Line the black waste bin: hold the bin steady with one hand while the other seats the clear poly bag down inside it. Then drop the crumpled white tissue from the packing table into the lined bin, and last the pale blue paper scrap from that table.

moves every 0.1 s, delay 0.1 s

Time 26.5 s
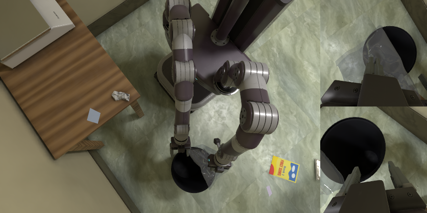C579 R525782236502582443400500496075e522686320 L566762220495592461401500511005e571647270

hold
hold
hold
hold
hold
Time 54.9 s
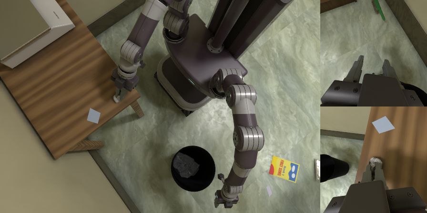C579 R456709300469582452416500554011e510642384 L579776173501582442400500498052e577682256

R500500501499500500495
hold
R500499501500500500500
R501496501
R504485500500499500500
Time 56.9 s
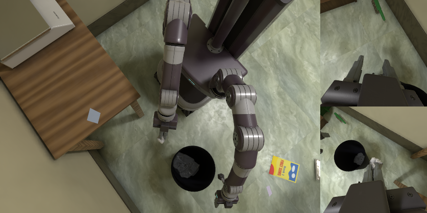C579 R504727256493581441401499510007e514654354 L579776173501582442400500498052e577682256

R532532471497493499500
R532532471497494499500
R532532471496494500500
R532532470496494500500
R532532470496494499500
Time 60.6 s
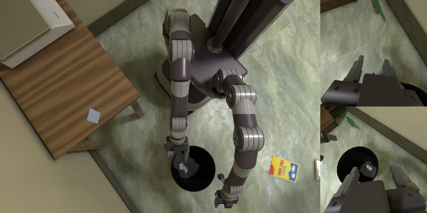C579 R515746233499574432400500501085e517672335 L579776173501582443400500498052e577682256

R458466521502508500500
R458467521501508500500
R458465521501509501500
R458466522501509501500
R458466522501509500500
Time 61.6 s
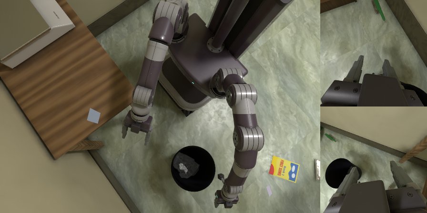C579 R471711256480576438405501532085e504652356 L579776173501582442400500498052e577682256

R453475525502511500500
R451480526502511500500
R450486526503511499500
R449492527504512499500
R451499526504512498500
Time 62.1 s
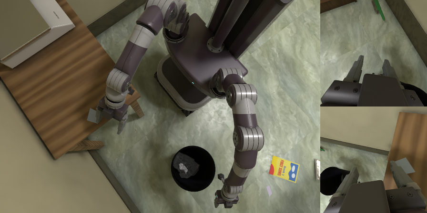C579 R446699269470578445413501549085e498650361 L579776173501582442400500498052e577682256

R463506519503509498500
R476512511503505499500
R488509505
hold
R500499501500501500500
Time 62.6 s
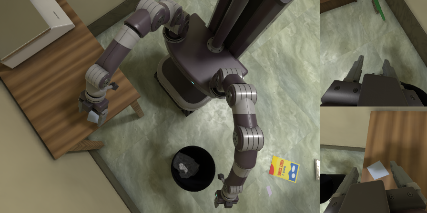C579 R429703277466582454419500559085e490654359 L579776173501582442400500498052e577682256

hold
hold
R500500501500500500495
R499502501
R499503502
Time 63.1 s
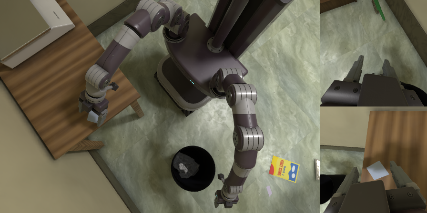C579 R429703277466582454420500560083e490654359 L579776173501582442400500498052e577682256

R499504502
R499504502
R498505502
R498505502
R499505502
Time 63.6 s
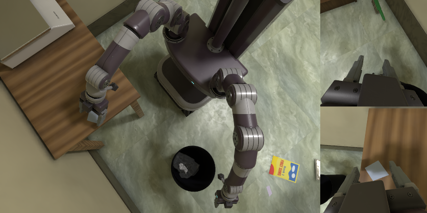C579 R428706277466582454420500560080e490654359 L579776173501582442400500498052e577682256

R499504502500501500500
R499504501
R500505501
R500505501
R500505501
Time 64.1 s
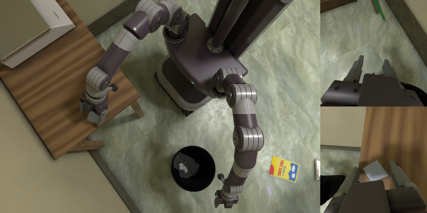C579 R427709277465582455421500561080e489655359 L579776173501582442400500498052e577682256

R500505501
R500499501
hold
hold
hold
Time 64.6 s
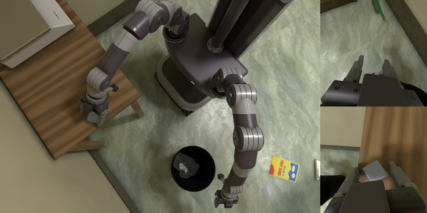C579 R427710278465582455421500561080e489655359 L579776173501582442400500498052e577682256

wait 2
R501500501
R501502501
hold
R500502501500500500460
R501502502500500500460
R500502503500500500460
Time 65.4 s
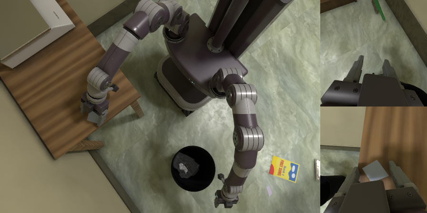C579 R428710277465582454421500561066e489655359 L579776173501582442400500498052e577682256

R499502503501500500490
R500502503501500500490
R501502503501500500490
R500502503501500500490
R500502503501500500490
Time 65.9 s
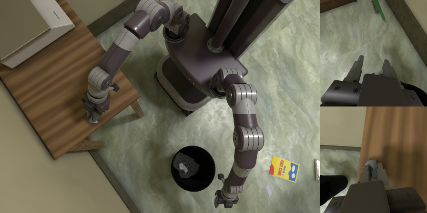C579 R428710278465582454420500561022e490654359 L579776173501582442400500498052e577682256

R499502503501500500491
R499502503501500500494
hold
hold
hold
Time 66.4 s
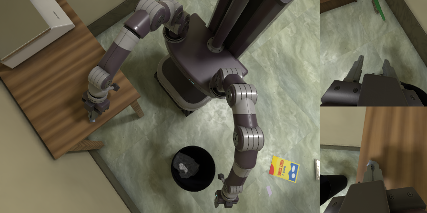C579 R428710278465582454420500561006e490654360 L579776173501582442400500498052e577682256

R504489502
R511477500500498500500
R527476490500494501500
R541486480500491501500
R548497474500490500500
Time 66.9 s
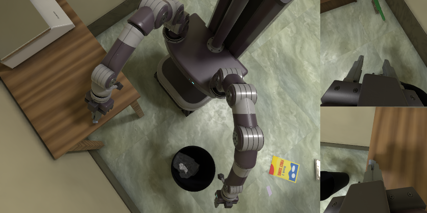C579 R436703275467582453417499556005e493652361 L579776173501582442400500498052e577682256

R549506472500489500500
R549513472499489500500
R547518474499489499500
R546522475499489500500
R545525476498489500500
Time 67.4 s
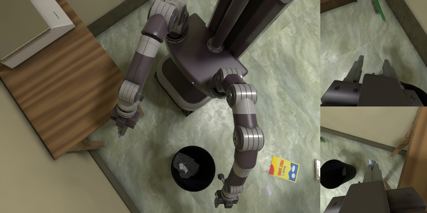C579 R462709260477581447408499538005e501653356 L579776173501582442400500498052e577682256

R544528477497490500500
R543530478497491500500
R542533479497491500500
R541534480498491500500
R541534480497491500500
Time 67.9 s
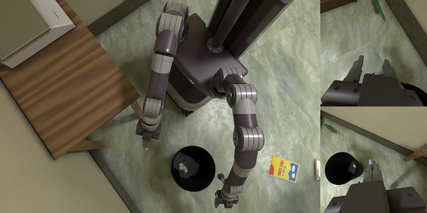C579 R485725248486579441402499522005e507657348 L579776173501582442400500498052e577682256

R541533479497491500500
R541533479497491500500
R542533479498492499500
R542532479498492499500
R542532479497492500500
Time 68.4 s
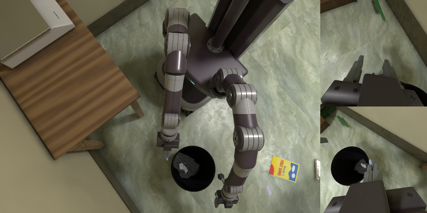C579 R508743236495577437400500507005e514668337 L579776173501582442400500498052e577682256

R542532479497492500500
R542532479497493499500
R541533480498493499500
R540535480498493500500
R537537481498494500500
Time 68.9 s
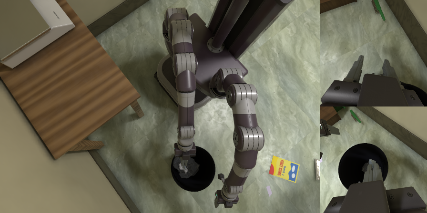C579 R530761225504575434400500493004e523685326 L579776173501582442400500498052e577682256

R533541482498495499500
R527545485498495499500
R521547488498496500500
R512540493498498500495
R504531497498500499540
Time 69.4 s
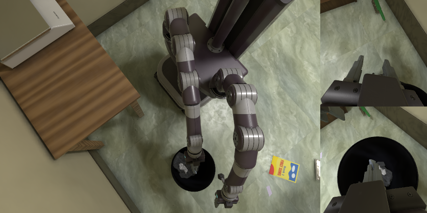C579 R545785217510574434401499485004e530712319 L579776173501582442400500498052e577682256

R500516499499500499540
R499505500499500500537
hold
hold
hold
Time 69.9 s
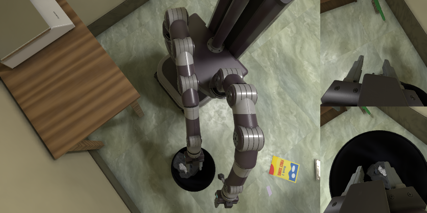C579 R546791216510573433401500485057e530721318 L579776173501582442400500498052e577682256

hold
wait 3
R500486503
R499472506
R498460510
R495455513
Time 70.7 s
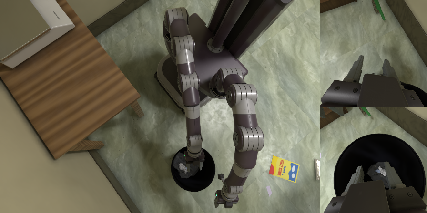C579 R545786217510573432401500485057e530714319 L579776173501582442400500498052e577682256

R493452517501501500500
R491453520
R489455523501501500500
R487458524501502500500
R489465520
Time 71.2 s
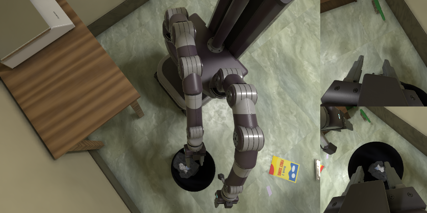C579 R542762226509573432401500486057e528686326 L579776173501582443400500498052e577682256

R492476515
R495487509
hold
hold
hold
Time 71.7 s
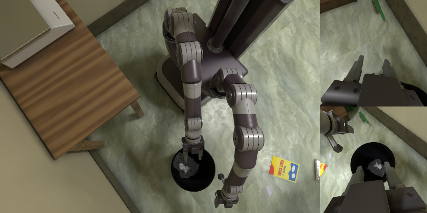C579 R538751233508573433401500488057e526675333 L579776173501582442400500498052e577682256

hold
hold
hold
hold
hold
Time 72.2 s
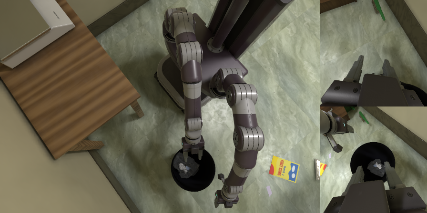C579 R538751233508574433401500488057e526675333 L579776173501582442400500498052e577682256

hold
hold
hold
hold
hold
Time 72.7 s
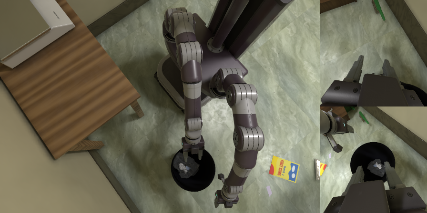C579 R538751233508574433401500488057e526675333 L579776173501582442400500498052e577682256

done
